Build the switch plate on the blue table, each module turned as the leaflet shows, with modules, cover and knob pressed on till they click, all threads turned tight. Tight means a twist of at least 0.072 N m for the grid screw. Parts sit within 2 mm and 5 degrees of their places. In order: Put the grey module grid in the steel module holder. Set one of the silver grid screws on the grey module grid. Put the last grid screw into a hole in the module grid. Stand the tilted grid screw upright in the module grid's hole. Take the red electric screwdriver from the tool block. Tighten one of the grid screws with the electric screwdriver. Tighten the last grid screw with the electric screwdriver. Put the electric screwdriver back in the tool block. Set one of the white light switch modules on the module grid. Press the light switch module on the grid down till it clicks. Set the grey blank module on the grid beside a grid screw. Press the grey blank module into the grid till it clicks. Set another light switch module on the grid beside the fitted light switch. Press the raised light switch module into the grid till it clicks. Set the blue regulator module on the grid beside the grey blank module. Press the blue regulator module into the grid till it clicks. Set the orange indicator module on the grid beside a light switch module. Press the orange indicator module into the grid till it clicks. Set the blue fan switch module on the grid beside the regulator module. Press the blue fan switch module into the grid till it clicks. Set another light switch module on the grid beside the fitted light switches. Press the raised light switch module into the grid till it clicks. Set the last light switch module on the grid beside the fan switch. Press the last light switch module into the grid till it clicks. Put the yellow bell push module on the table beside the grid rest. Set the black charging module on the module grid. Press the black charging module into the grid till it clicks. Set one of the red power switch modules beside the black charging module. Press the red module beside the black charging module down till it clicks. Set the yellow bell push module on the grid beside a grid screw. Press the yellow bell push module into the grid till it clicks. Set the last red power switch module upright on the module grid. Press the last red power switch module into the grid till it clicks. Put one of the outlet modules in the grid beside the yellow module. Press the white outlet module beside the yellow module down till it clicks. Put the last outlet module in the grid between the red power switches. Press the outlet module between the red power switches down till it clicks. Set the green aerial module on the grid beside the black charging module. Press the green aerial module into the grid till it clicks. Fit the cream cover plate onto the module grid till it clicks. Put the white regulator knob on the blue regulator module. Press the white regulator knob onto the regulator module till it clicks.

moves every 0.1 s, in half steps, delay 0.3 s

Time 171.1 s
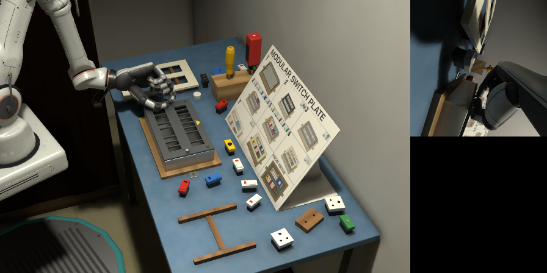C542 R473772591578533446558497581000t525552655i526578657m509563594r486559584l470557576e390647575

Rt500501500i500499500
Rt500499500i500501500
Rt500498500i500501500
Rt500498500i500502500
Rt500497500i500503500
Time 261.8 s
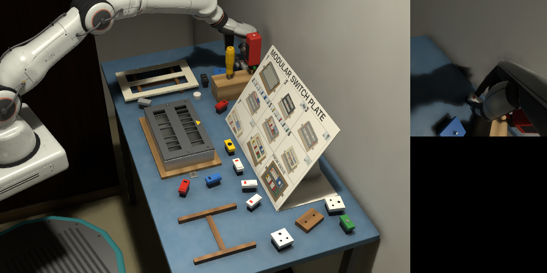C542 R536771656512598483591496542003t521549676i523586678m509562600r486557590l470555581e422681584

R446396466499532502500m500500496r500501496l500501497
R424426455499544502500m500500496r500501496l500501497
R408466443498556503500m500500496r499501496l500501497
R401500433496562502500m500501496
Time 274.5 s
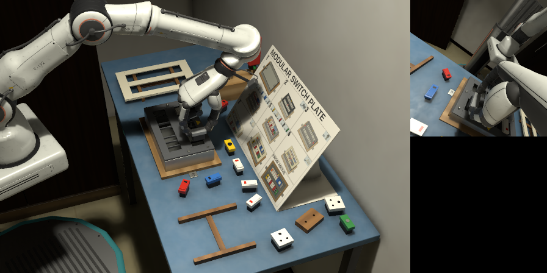C542 R496760547495600498405495470023t521535676i521595678m509564589r485561580l469560572e431668546

R497508498
R497516498501498498500
R496520499
R497518500500500500500
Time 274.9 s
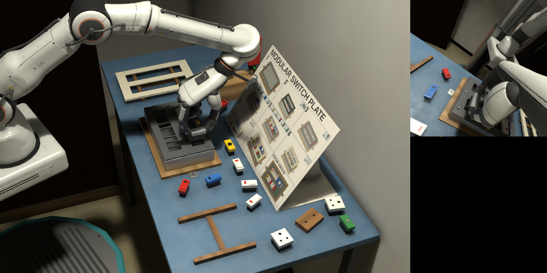C542 R495761547496600498405495469023t521535676i521595678m509564589r485561580l469560572e431668546

R498520499
R498518499
R497516500
R497512500
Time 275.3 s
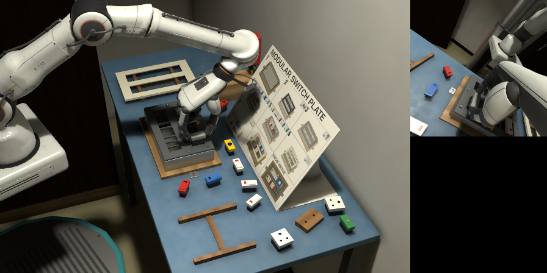C542 R495766547496600498405495469023t521535676i521595678m509564589r485561580l469560572e432669546

R498510499
R498504499
hold
hold
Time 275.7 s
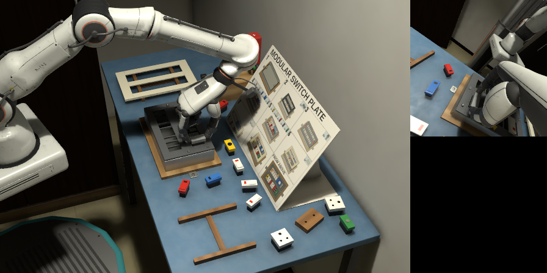C542 R495769547496600498405495469023t521535676i521595678m509564589r485561580l469560572e432670546

R498498499t500512497i502488497
R498496499t500501500i500499500
Rt500499500i500501500
R497492500t500499500i500501500
R497482500t500498500i500502500
R500472500t500498500i500502500
R511474505501500496500t500492500i500509500m500499506r500497504l501498505
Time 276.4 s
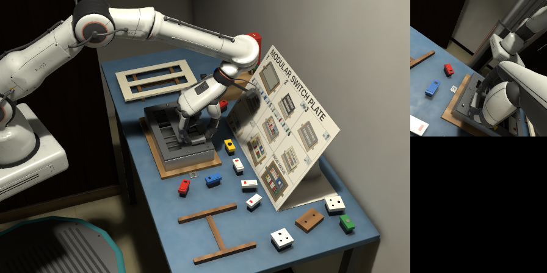C542 R495768547496600498405495469026t520533676i521597678m509564589r485561580l469560572e432670546

R525482510504500491500t501493500i501510500m500499508r500498504l500498505
R535490516505500486500m499501510r500497509l501497508
R538496515505500486500m499500509r500499506l500499505
R528508513504500491500m500499508r500499503l500500504
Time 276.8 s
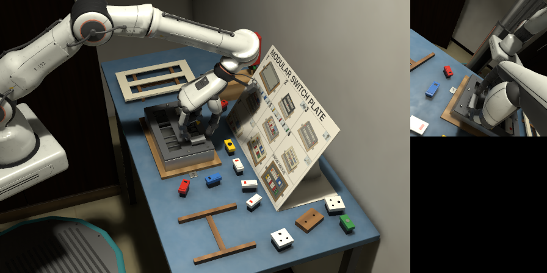C542 R497764548498600499405498469033t520528676i521603678m509563592r485560582l469558574e431669546

R513518507502500494500r500500503l501500502
R502522501501500496500m500499503r500500503l501500502
R499526502l501500502
R500524500r500500503l500500502
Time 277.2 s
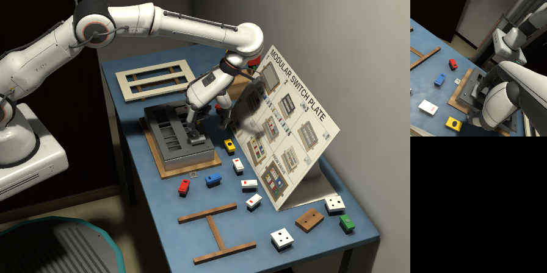C542 R505764551505600501405505469039t522525676i522608678m509562603r485558588l469557581e433671547

Ri500499501
Ri500498501r500499502l501499501
Rl501499501
R500512500
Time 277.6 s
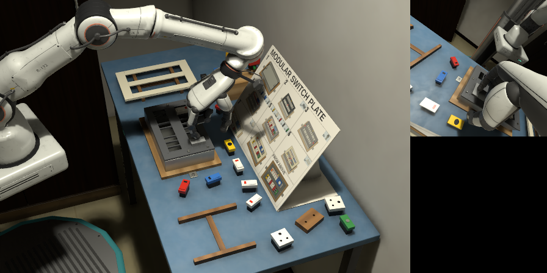C542 R505766551505600501405505469039t522525676i521609678m509561605r486558592l469556583e434672547

R500500500
R500484500i500499500
R500468497
R501458491500498497500
R515466469494494498500i500501500
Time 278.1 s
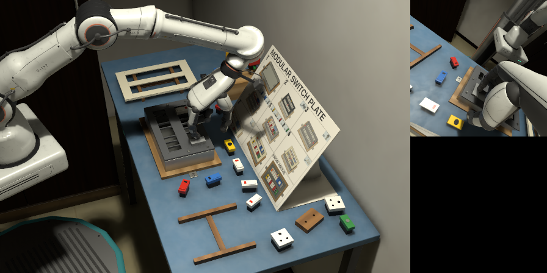C542 R505765551506600501405506469038t522525676i521608678m509561605r486557594l470555585e433672547

R531480441487488498500
R543502417480482498500
R551518403476478495500
R554528398475476494500
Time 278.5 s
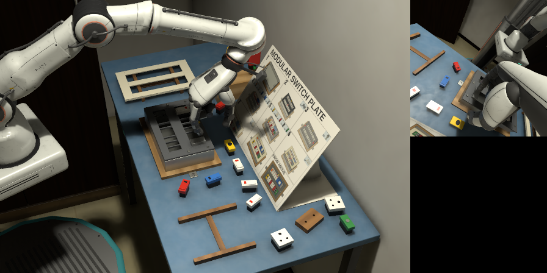C542 R509758544507600497407506464038t521525676i522608678m509561605r486557594l470555585e433671545

R555528397473476493500
R553528400474476491500
R552528397475476490500
R549534402475478490500
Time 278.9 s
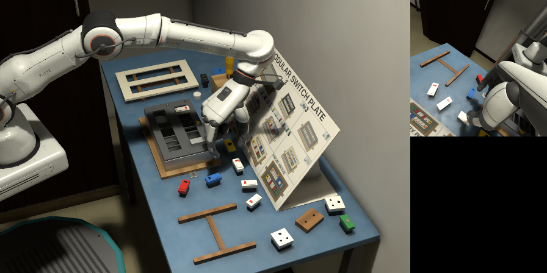C542 R520763522512598482414501448039t521525676i522608678m509561605r486557594l470555585e438679543

R541540416478480489500
R527542446486486492500
R512536474492492494500
R503520492
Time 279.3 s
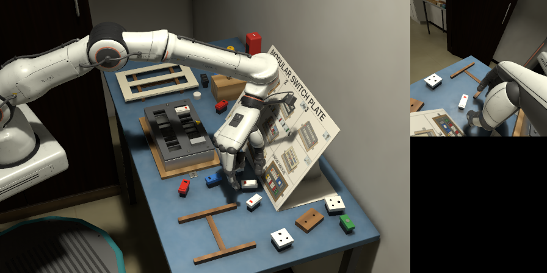C542 R532771501521593470424496435039t521525676i522608678m509561605r486557594l470555585e441684538

hold
hold
R497508500t500503501i500497500
R500520500t500505501i500495500
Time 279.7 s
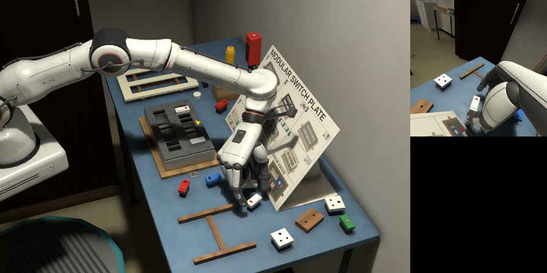C542 R534776497525591467426496433039t521525676i522608678m509561605r486557594l470555585e442686538

R500522500t500505500i500495500
R497518500t500506500i500495500
Rt500505500i500495500
Rt500504500i500495500
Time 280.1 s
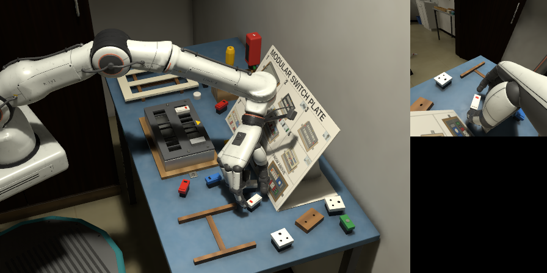C542 R534780497525591467426496433032t522529677i522604678m509561605r486557594l470555585e443688538

Rt500504500i500495500
Rt500505500i499495500
Ri499498500
R497494500t500508498i500491498m500500499r500500499l500500499
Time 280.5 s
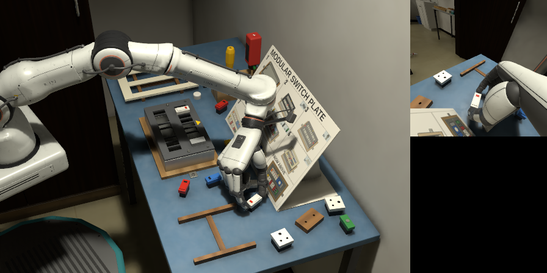C542 R534781497525591467426496433025t521534677i522599678m509561605r486557594l470555585e443688538

R497476500t501516495i502482495m500500496r500500496l501500496
R495456504501498498500t502524493i504474492m500500495l501501496
R488442513505486496500m500500495r500500496l501501496
R478438524506474495500t502525493m500500495r500500496l501501496
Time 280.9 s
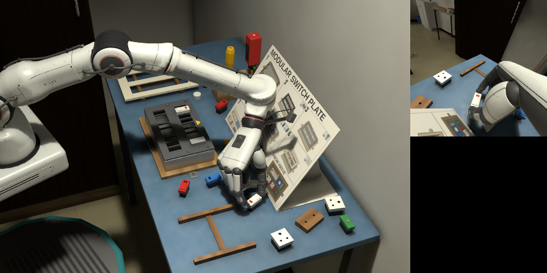C542 R534779497525591467426496433022t521536677i521597678m509561604r486557592l470555583e442687538

R472438529507470493500m500500496r500501496
R469450536510464493500m500500496r500501496l501501497
R466464540513456492500m500500496r500501496l500501497
R461470543516452492500
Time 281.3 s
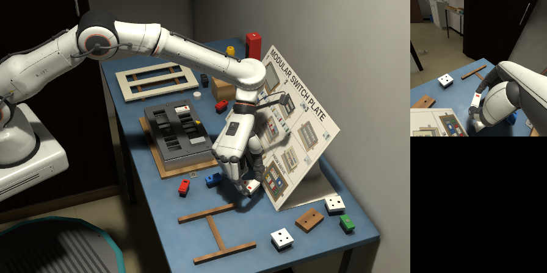C542 R531767502533591476438502422021t521537676i522596678m509561597r486557587l470557578e432668539

R458470548520446492500m500500496r500501496l500501497
R456470554524438495500
R457470555523436499500m500501497r500501497l500501498
R458472558519434501500m500502498r499502498
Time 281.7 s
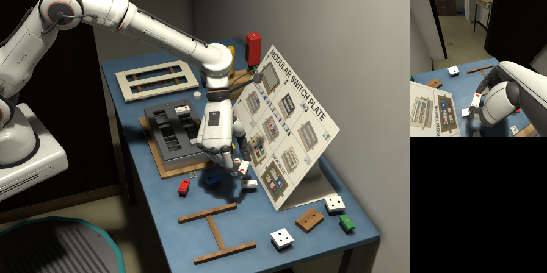C542 R524760513544590501471515405021t521537676i522596678m509562593r486558583l470558575e412648537

R460476558516436502500
R466480554513440502500
R468482554508440503500
R468486554503442502500
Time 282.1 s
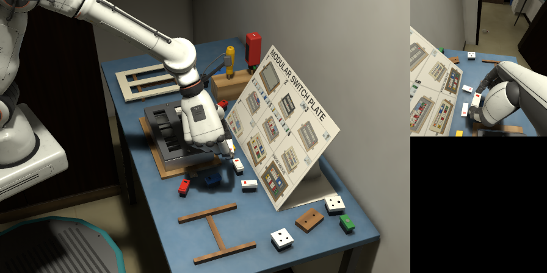C542 R515755528535587533517529406022t521537676i522596678m509563590r486560580l469559573e393637534

R469488556502440501500
R468490558498442499500
R468492561496442495500
R468496561496442492500
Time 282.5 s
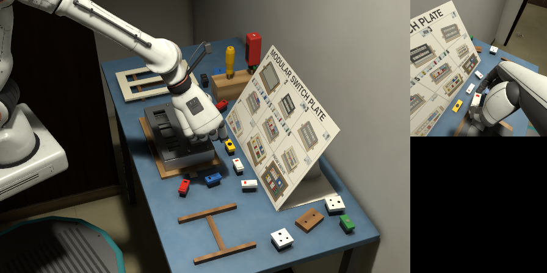C542 R507752541516587547556532423022t521537676i522596678m509563589r485560580l469559573e385634533

R469498559495444489500
R470500555495448489500
R472500552495452486500
R473500547498456486500
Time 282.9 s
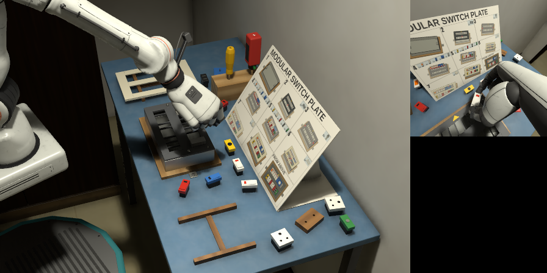C542 R499751554501589546584524452022t521537676i522596678m509563589r485560580l469559573e380633534

R477500542499460487500
R478500541501460486500
R477502542502460487500
R475502544502460487500
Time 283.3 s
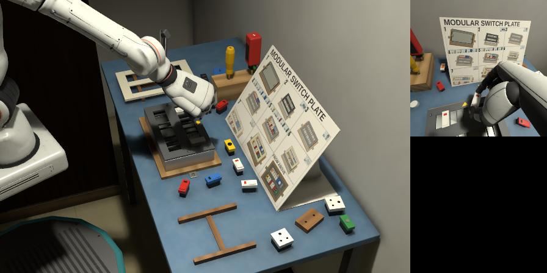C542 R493752563495591541597514482022t521537676i522596678m509563589r485560580l469559573e377632534

R477508545505460486500
R478516544505460486500
R483524534507466487500
R488534523506478492500
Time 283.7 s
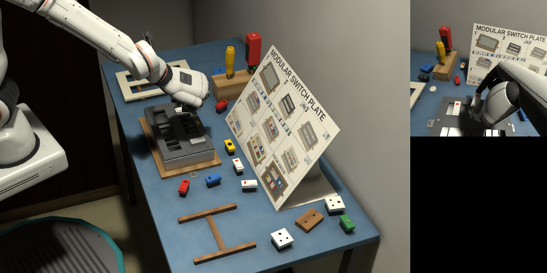C542 R487754573492592539599504511022t521537676i522596678m509563589r485560580l469559573e378632534

R496532512505490496500
R499516504
hold
R500498500
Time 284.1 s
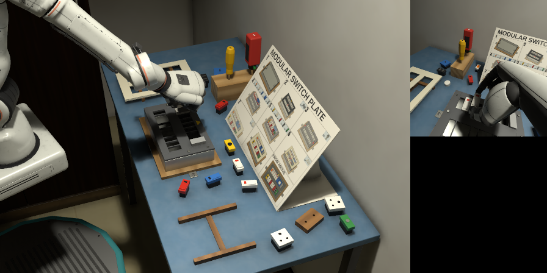C542 R484760578491592539596497529022t521537676i522596678m509563589r485560580l469559573e384634534

hold
R502502501499500502500
R502510501498502506500
R500516503498502506500
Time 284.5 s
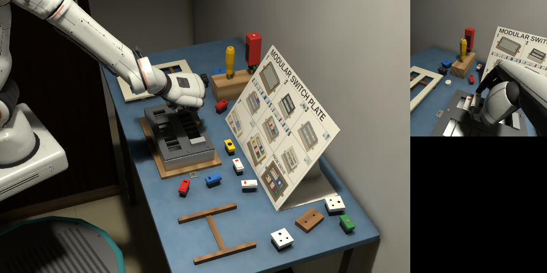C542 R484761578491591540596497529022t521537676i522596678m509563589r485560580l469559573e385634534

R499518502498500503500
R498518499
R498520499500500500500
R500520500
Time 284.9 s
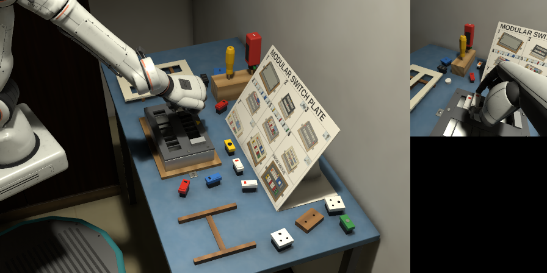C542 R484764578488591539596501528022t521537676i522596678m509563589r485560580l469559573e388635535

R498518499t503524494r500502499
R498512499
hold
hold
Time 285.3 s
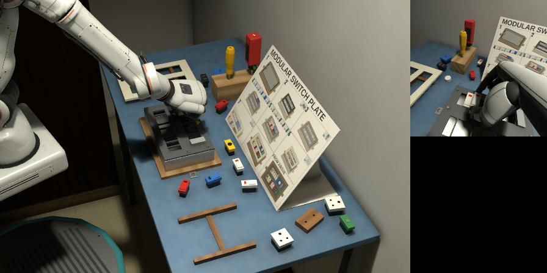C542 R484768578488591539596501528022t522537676i522597678m509563589r486560580l469559573e391636535

hold
R497498500t501514497i501487497
Rt500501500i500499500
R497496500t500499500i500501500
R498494499t500498500i500501500
R498484499t500498500i500501500
R497474500498500499500t500498500i500502500
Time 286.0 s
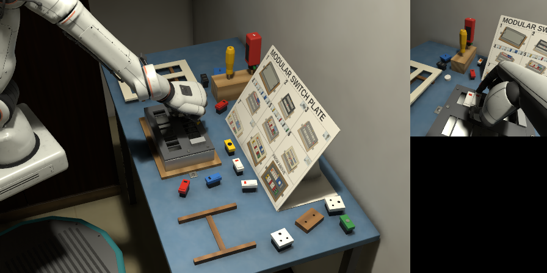C542 R484769578488591539596501528024t522536676i522598678m509563589r486561579l469559573e391636535

R487470501484500498500t500492500i500508500m500499505r500499502l501498503
R479476502471498496500t500491500m500499508r500500505l500499505
R480484503469498495500m500500508r500498506l501496506
R484492501476498495500i500502500m500500509r500497510l501498507
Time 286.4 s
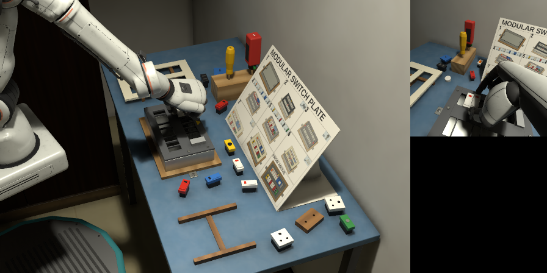C542 R484765578488592537596501528027t521533676i522600678m509563590r486561579l469559573e386635535

R486496502478498496500m500499508l500500504
R486496502480498498500m500499506r500498506l500501504
R489498502482500497500r500500503l501500503
R488498499484500498500m500500501r500500502l501500502
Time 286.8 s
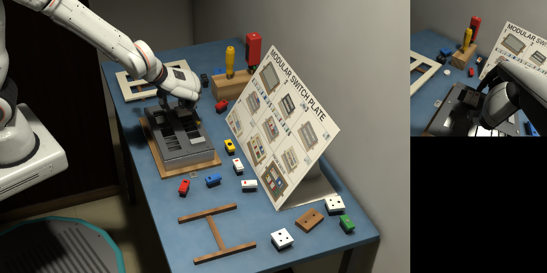C542 R480763577491598517596503529038t521525676i522607678m509562601r486558589l470555580e378632537

R490498500484498498500l501499502
R490498500485498497500
R490498500485500497500
R490500500482500497500
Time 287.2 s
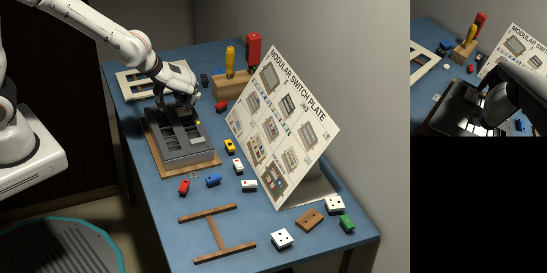C542 R478762577493600504596505529038t521525676i522608678m509562605r486557593l470556584e374632537

R490502500482498497500
R489502502482498497500
R487504501482498497500
R490512500482498497500
